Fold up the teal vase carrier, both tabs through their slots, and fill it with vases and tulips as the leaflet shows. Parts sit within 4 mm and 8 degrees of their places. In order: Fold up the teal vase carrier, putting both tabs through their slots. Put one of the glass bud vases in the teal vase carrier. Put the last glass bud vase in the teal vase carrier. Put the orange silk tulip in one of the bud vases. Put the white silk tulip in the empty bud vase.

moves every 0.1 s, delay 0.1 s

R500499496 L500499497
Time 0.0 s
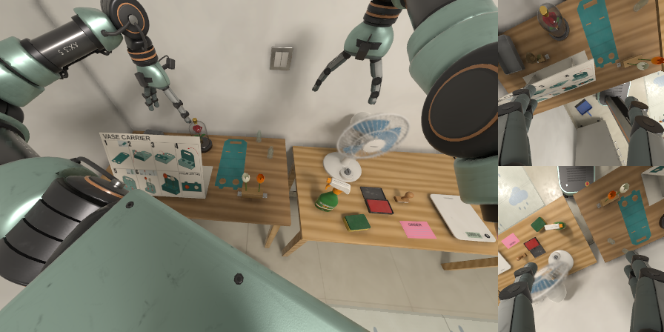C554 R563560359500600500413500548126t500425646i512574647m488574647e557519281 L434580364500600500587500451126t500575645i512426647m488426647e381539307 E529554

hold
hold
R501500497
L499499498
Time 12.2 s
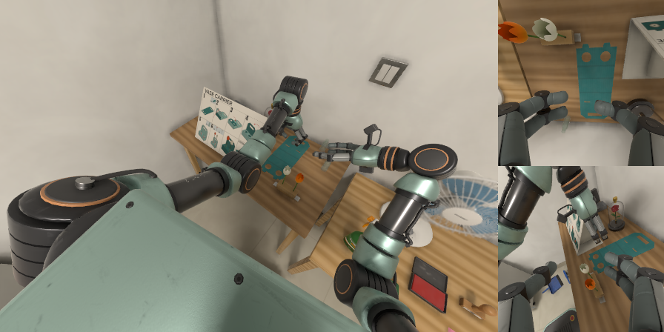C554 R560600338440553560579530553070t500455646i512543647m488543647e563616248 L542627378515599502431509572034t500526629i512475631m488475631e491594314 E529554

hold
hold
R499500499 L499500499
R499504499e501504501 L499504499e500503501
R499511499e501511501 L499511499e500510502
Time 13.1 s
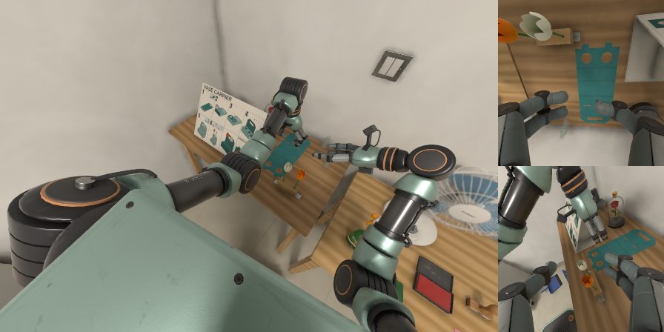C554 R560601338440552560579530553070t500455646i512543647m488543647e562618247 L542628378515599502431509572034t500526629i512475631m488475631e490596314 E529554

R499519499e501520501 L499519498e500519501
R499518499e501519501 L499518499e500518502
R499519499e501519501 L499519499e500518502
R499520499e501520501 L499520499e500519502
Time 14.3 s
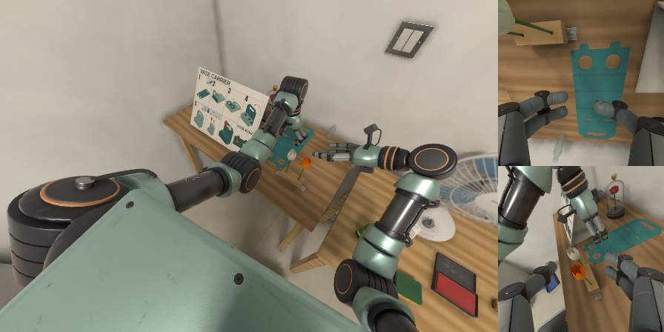C554 R560600338440552560579530553070t500455646i512543647m488543647e563616248 L542627378515599502431509572034t500526629i512475631m488475631e491594314 E529554

R512511534491510503500 L491529489498495510500
R515514542489512503500 L492532489498494510500
R516515543489513503500 L494526493499494507500
R516518543491514504500 L496521495500496505500
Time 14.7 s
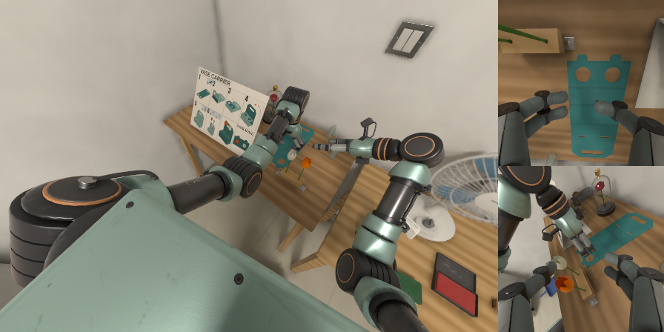C554 R564604350444557561583538540070t500455646i512543647m488543647e564612255 L540637375505600500426503567034t500526629i512475631m488475631e492596311 E529554

R515523539494515505500 L498515497
R514529532498516507500 L499509498
R511532523501516507500 L499503499500500500500
R508529514502515507500
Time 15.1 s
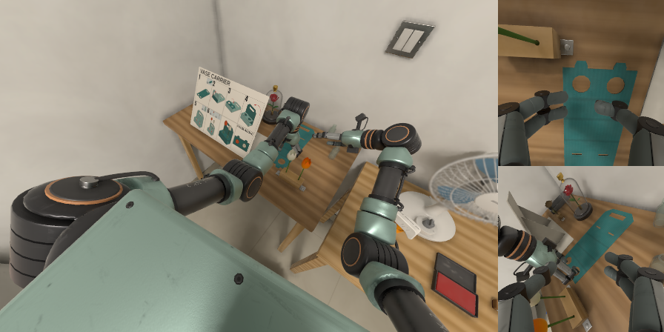C554 R571614368453559566585549518070t500455646i512543647m488543647e566606261 L539644374500600500424500564034t500526629i512475631m488475631e492598310 E529554

R505524508503512507500 L500499499
R503515504503508504500
R502508502501505502500
R500503501
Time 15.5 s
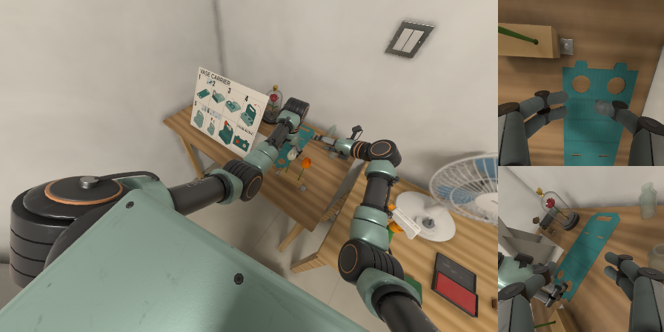C554 R574625373460552575583556505070t500455646i512543647m488543647e565609258 L539645374500600500424500564034t500526629i512475631m488475631e492597310 E529554

R500501500500501501500
hold
R500499499
hold
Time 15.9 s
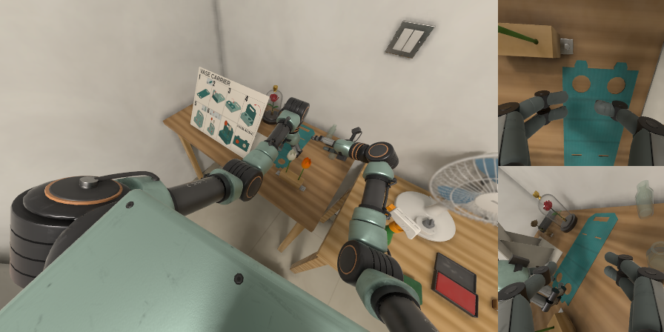C554 R575626374461552576582558503070t500455646i512543647m488543647e565609258 L539645374500600500424500564034t500526629i512475631m488475631e492597310 E529554

hold
L501510492
L504522485
L507525483
L509520486
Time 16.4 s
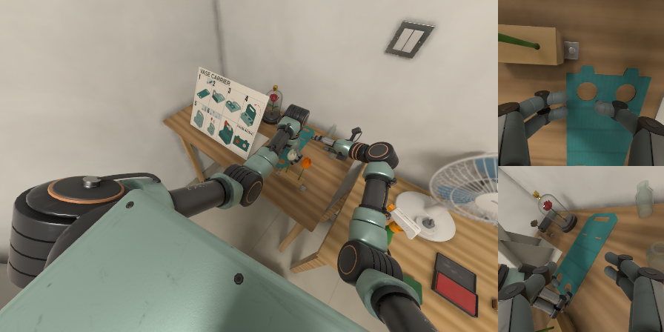C554 R575626373461552576582558503070t500455646i512543647m488543647e565609257 L540651370500600500424500565034t500526629i512475631m488475631e492600307 E529554

L506515492
R499499499 L502510497
L500507499
L499504499
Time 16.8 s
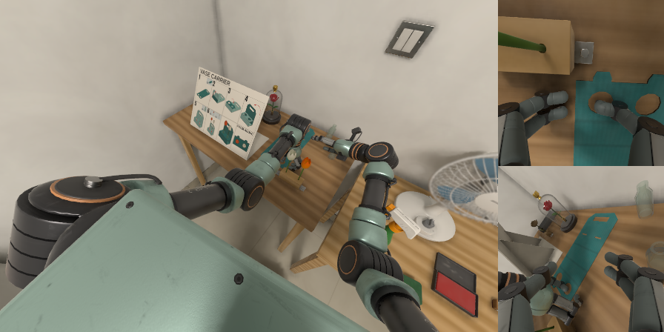C554 R575626373461552576582558503070t500455646i512543647m488543647e564609258 L542658368500600500424500564034t500526629i512476630m488475630e493601305 E529554

hold
hold
hold
Lt500496500i500505500m500505500
hold
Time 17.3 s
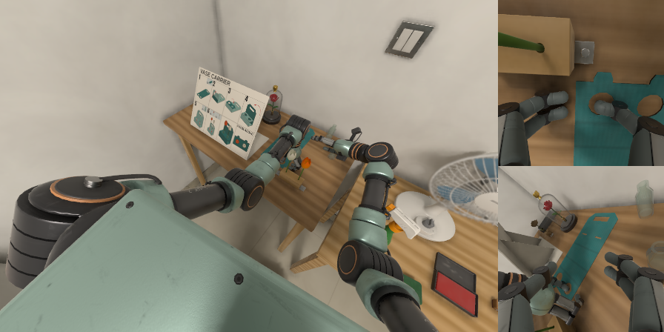C554 R575626374461552576582558503070t500455646i512543647m488543647e565609258 L542658368500600500424500564032t500525629i512476630m488476630e493601305 E529554

Lt500496500
Lt500497500i500504500m500505500
Li500504500
Lt500497501i500504501m500504501
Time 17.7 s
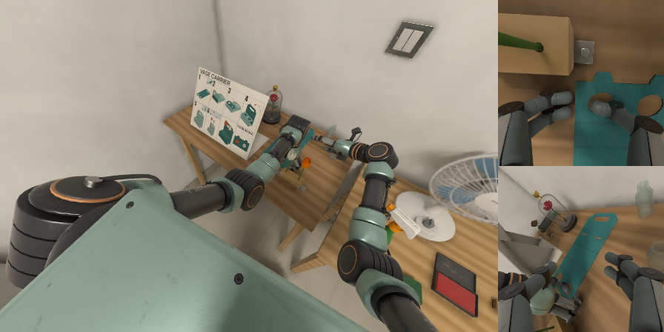C554 R575626374461552576582558503070t500455646i512543647m488543647e565609258 L542658368500600500424500564023t500521629i512481630m488481630e493601305 E529554

Lt500497501i500504501m500504501
Lt500496500i500504500m500504500
Lt500496500i500505500m500505500
Lt500496500i500505500m500505500
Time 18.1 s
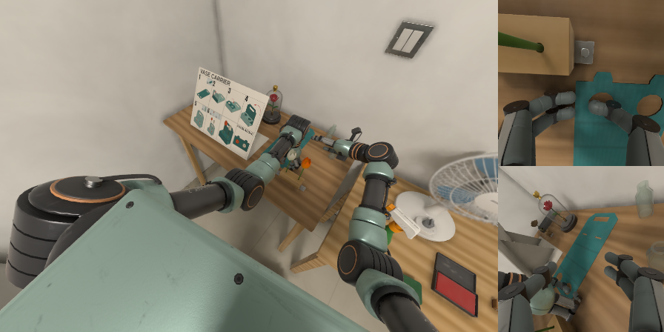C554 R575626374461552576582558503070t500455646i512543647m488543647e565609258 L542658368500600500424500564015t500518629i512486630m488486630e493601305 E529554

Lt500496500i500505500m500505500
Lt500499499i500501499m500501499
Lt500497498i500502498m500502498
Lt500495496i500503497m500503497
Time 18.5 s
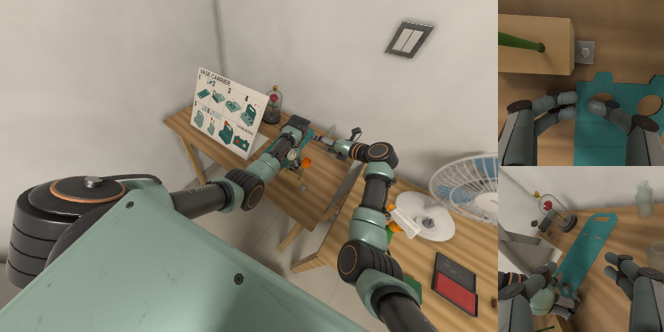C554 R575626374461552576582558503070t500455646i512543647m488543647e565609258 L542658368500600500424500564012t500517630i512488631m488488631e493601305 E529554

Lt500495497
Li500505498m500505498
Lt500495498
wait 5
L499497499t500492496i500506497m500506497
L498492499i500507497m500507497
L497486499
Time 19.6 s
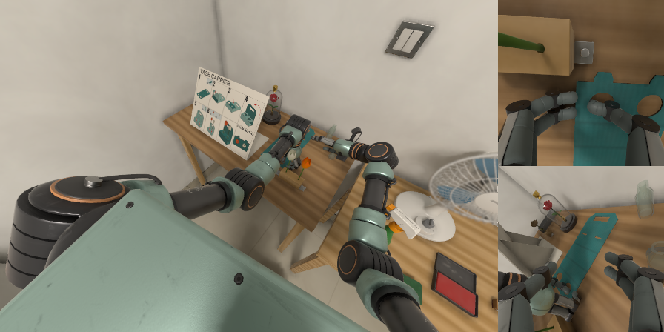C554 R575626373461552576582558503070t500455646i512543647m488543647e564609257 L542656368500600500424500564012t500517630i512488630m488487630e493601305 E529554

R499499499 L495483499500501500500
R495503498498500501500 L492481499500504500500
R492507498495499502500 L489482498500507500500
R492510499494500502500 L488484498500509500500
